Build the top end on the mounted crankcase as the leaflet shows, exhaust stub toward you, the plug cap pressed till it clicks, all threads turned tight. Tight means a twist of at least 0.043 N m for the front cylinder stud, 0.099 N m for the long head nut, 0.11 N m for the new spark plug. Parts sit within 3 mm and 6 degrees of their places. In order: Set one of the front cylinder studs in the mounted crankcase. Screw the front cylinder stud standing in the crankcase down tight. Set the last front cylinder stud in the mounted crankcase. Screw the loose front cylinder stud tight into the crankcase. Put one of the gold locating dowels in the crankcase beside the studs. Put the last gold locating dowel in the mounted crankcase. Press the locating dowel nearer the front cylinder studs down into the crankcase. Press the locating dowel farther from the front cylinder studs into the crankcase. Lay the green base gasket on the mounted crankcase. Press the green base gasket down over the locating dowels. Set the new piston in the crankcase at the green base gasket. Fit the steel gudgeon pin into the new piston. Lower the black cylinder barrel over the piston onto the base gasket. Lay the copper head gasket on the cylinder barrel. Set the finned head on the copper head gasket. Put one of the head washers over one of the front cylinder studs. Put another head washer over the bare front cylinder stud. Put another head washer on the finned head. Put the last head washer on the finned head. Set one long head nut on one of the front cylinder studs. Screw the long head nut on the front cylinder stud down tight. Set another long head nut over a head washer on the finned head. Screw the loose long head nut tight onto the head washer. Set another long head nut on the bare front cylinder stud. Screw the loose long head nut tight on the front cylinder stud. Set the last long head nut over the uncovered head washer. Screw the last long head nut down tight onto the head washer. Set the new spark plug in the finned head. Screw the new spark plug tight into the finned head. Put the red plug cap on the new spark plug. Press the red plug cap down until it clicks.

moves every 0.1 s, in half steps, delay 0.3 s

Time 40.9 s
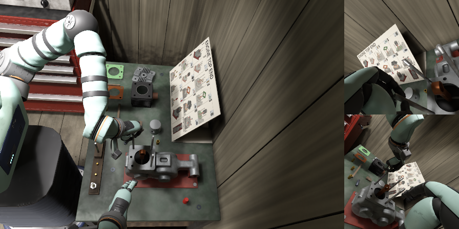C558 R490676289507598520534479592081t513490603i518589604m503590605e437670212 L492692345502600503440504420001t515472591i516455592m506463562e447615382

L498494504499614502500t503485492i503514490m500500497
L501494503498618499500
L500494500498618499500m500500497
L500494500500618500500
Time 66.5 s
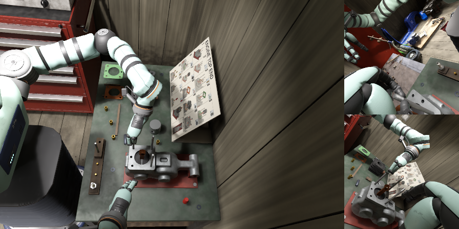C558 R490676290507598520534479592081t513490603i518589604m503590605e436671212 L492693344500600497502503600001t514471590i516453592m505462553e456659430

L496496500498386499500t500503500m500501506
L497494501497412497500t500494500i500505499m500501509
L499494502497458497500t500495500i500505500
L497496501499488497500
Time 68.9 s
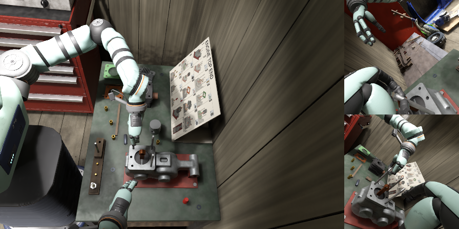C558 R490677290507598520534479592081t513490603i518589604m503590605e436670212 L492693344500600496496504600000t515469590i516454592m506463553e455658431

L495498502501556498500
L495498502500556500500
L495496502500558500500
L497498503501544498500
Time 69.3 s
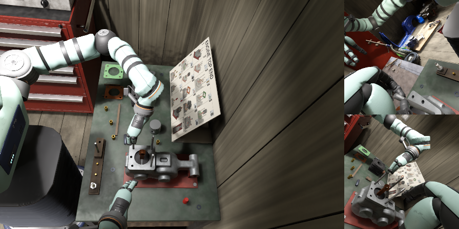C558 R490677289507598520534479592081t513490603i518589604m503590605e436670211 L492693344498600496538504592000t515469590i516454592m506463553e460662423

L497498503501520498500
hold
hold
hold
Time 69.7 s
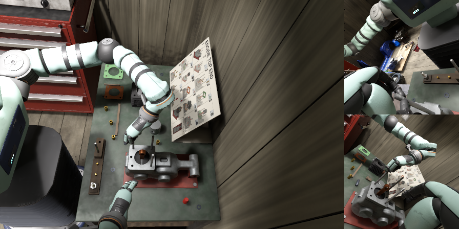C558 R490676289507598520534479592081t513490603i518589604m503590605e436670212 L492693344497600496565505576000t515469590i516454592m506463553e463662416

L497498503503450499500t501490495i502510494
L498498504503402499500t500501500i500501500
L498498506500386500500i500499500
L498498506498384499500t500502500i499498500
L498498504499382497500t500502500i499498500
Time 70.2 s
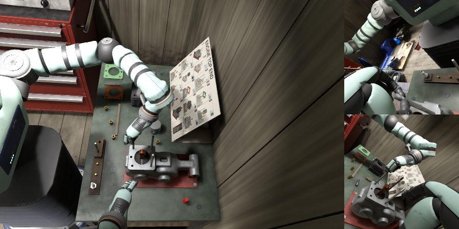C558 R490677289507598520534479592081t513490603i518589604m503590605e436671212 L492693344498600497544503590000t515469590i516454592m506463553e460662424

L498496504498384499500t500503500i499497500
L497496503496384498500t500505500i499493499m500501503
L497496503497392497500t500496500i500500499m500501509
L499494502497434497500i500501499
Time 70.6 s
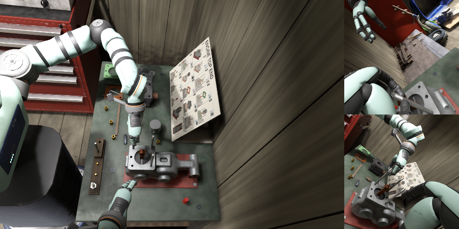C558 R490676290507598520534479592081t513490603i518589604m503590605e436671212 L492693345501600498459502591002t514472590i515452592m506463553e452651434

Lt500496500i500501500
L497496501t500496500i500499500
L497496503500498500500t501497498i501504498
Lt501490494i502511494m500500498
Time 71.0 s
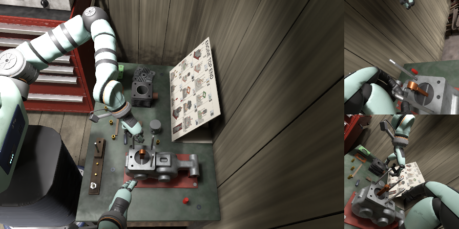C558 R490676289507598520534479592081t513490603i518589604m503590605e437671212 L492693345504600498414504551001t514470591i515450591m506464561e452642430

Lt502485489i503516490m500500497
Lt502484489i503515490
L498496499500506500500t503483489i504516490m500500497
L498496499500526500500i503516490m500500497e498512510
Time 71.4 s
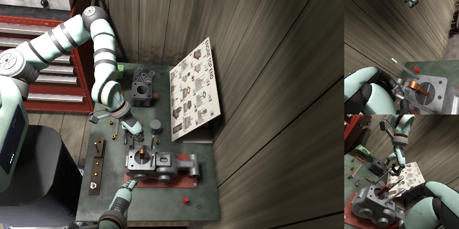C558 R490676290507598520534479592081t513490603i518589604m503590605e437671212 L492693345504600498413504550000t515468590i516452590m506464561e451642430

L498498499500546500500
L498498499500554500500t503483488m500500497
L498498499500556500500
L496498498500558500500
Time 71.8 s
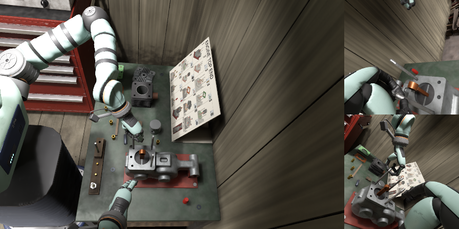C558 R490677290507598520534479592081t513490603i518589604m503590605e437671212 L492693345503600498421504561000t515468590i516453591m506464557e451644432

L496498498500558500500m500500498
L496498498501558498500
L496498498501558498500
L494498498500556500500
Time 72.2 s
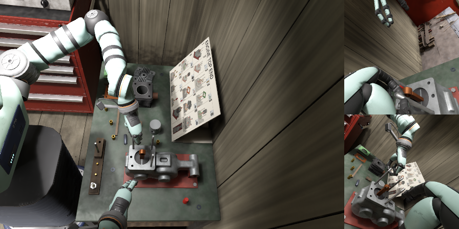C558 R490676290507598520534479592081t513490603i518589604m503590605e436671212 L492693345502600497454504589000t515468590i516453591m506464555e452651434

L494498498500556500500m500499499
L494498499500558500500
L494498499501558498500
L494498499501558498500
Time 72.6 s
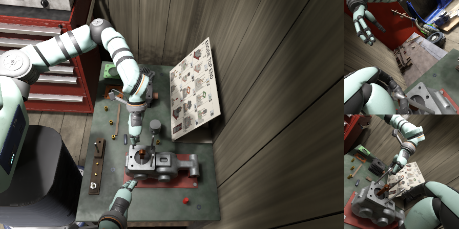C558 R490677290507598520534479592081t513490603i518589604m503590605e436671211 L492693345500600496495504600000t515468590i516453591m506464554e456658431

L494498499501558498500
L493498501503558499500
L493498501503552499500
L493498501501532498500
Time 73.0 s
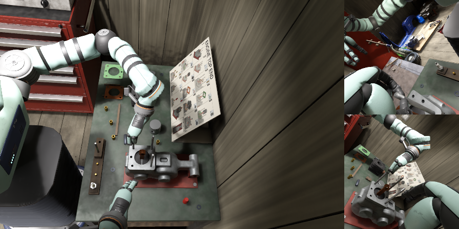C558 R490677290507598520534479592081t513490603i518589604m503590605e436671211 L492693344498600495538505592000t515468590i516453591m506463553e461662422

L495498502501512498500
L494498504
hold
L495498502503492499500t502486491i503512492
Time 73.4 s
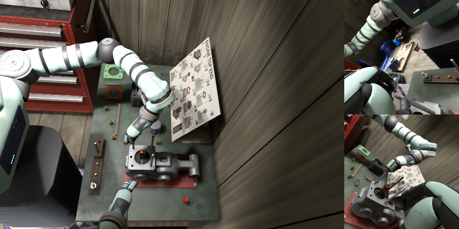C558 R490677289507598520534479592081t513490603i518589604m503590605e436671211 L492693344497600496564505576000t515468590i516453591m506463553e463662416

L494496504502450501500t501495498i501505498
L494496504502406501500t500501500i500499500
L496496505503388499500
L498496506501384498500t501502500i500497500
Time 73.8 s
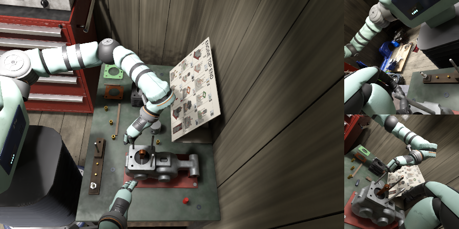C558 R490677289507598520534479592081t513490603i518589604m503590605e436671211 L492693344497600496559504580000t514468590i516453591m506463553e462662419

L498498504499384497500t501502500i500497500
L499498502499384497500t500505500i499495500m500500501
L497496501498384499500i499495500m500501505
L497494501498394499500t500496500i500502501m500501510
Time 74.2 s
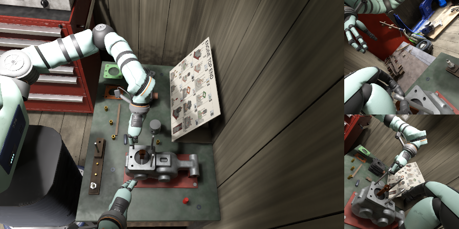C558 R490676290507598520534479592081t513490603i518589604m503590605e436671211 L492693345500600497480503598001t514470591i516451591m506463553e453654433

L499494502499434497500
L499496502499476497500t500495500e500482489
Lt500501500i500505500
L498496504501500498500i500506499
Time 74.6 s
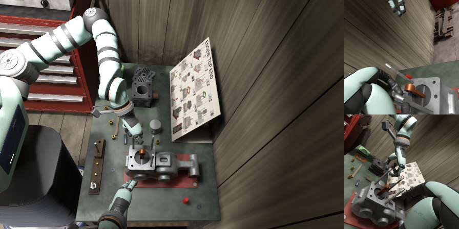C558 R490676290507598520534479592081t513490603i518589604m503590605e437671212 L492693345503600498416503555003t514472591i515448592m506464559e451642430

L497496501
Lt501494496i501506496m500500499
Lt502486492i503512491m500500497
L497496503500504500500t503481488i504516487
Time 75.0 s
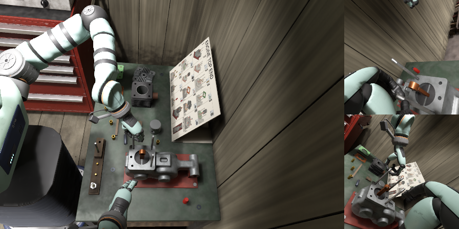C558 R490677290507598520534479592081t513490603i518589604m503590605e437671212 L492693345504600498414504550000t514471591i515453592m506464563e451640430

L497496501500524500500m500500497
L496496500500546500500t503481488i504517487m500500497
L496496500500556500500
L497496501500558500500m500500497
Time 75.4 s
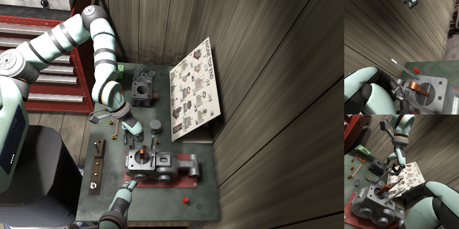C558 R490676290507598520534479592081t513490603i518589604m503590605e436671212 L492693345503600498416504554000t515469590i516454591m506464560e451642431

L496496500498558499500t503482488
L496496500498556499500
L496498500500556500500i504518486m500500497
L496498500501558498500
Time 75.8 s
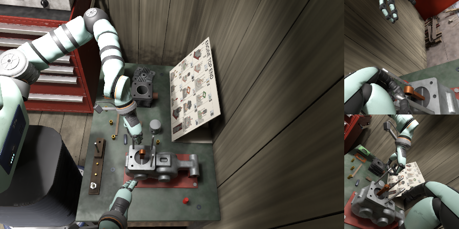C558 R490677290507598520534479592081t513490603i518589604m503590605e436671212 L492693345502600497445504583000t515469590i516454592m506464557e451649434

L496498500501558498500
L496498500500558500500
L496496500500558500500m500499499
L496496500500556500500
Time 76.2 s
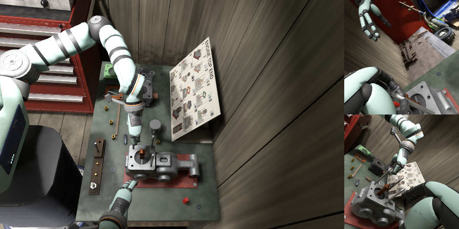C558 R490677290507598520534479592081t513490603i518589604m503590605e436671211 L492693344501600496485504599000t515469590i516454592m506464554e455656432

L496496500501556498500
L496496500501558498500
L495496502501558498500
L495496502500552500500
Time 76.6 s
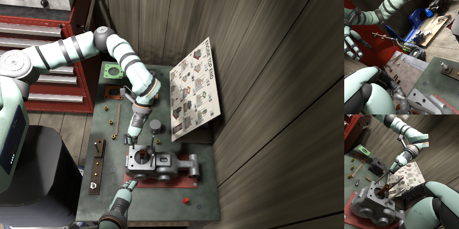C558 R490677290507598520534479592081t513490603i518589604m503590605e436671211 L492693344498600496528505596000t515469590i516454592m506463553e460661424

L495498502500532500500
hold
hold
hold
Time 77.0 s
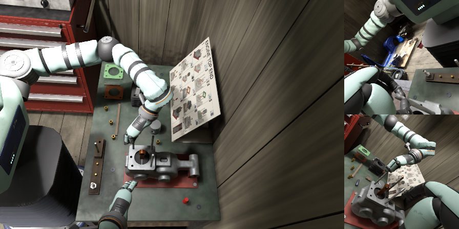C558 R490677289507598520534479592081t513490603i518589604m503590605e436671211 L492693344497600496563505577000t516469590i516454592m506463553e463662416

L496496505503450499500t501486492i503514490
L496498505503402499500t500495497i501505497
L498498506501384498500t501500500i500499500
L498498506500382500500t502502500
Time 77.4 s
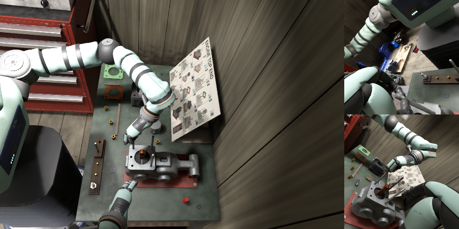C558 R490677289507598520534479592081t513490603i518589604m503590605e436671212 L492693344497600496561505579000t516469590i516454592m506463553e462662419

L498496506498384499500i500498500
L498496504498384499500t501503500i500498500
L497498503498384499500t500506500i499494499m500500501
L497496501497392497500t499497500i500501499m499501510
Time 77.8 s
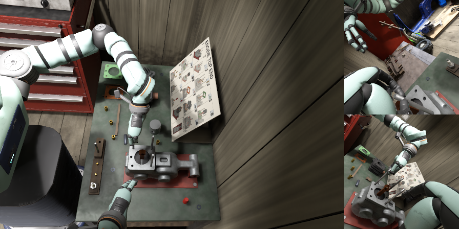C558 R490676290507598520534479592081t513490603i518589604m503590605e436671212 L492693345500600498480502598000t516470590i516452592m506463553e453654433

L499494502497432497500t499495500i500501500
Lt499496500i499500500
L497496501t500496500i500499500
L499496502499500497500t500497498i501505498m500499500
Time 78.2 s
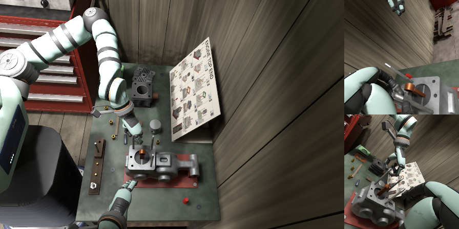C558 R490676290507598520534479592081t513490603i518589604m503590605e437671212 L492693345503600498416504554003t515472591i515449592m505464558e451641430

Lt501490494i502512494m500500498
L497496501500500500500t502484489i503517489m500500497
Lt502483488i503515489
L497496501500504500500t503482488i504516489m500500497
